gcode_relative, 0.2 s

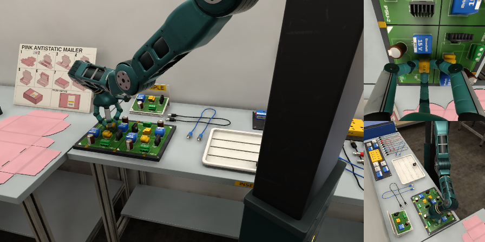R 594 -7 36, -1 -1 -100, 0 100 -1, 21, tips 0 -20 152, 17 10 151, -16 9 151. Base. Camera -211 431 534, 60 -64 -49, -73 -68 -1

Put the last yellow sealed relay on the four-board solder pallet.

G91 G1 X0.1 Y0.0 Z-3.1 A0.0 B0.0 C0.0 S6.4
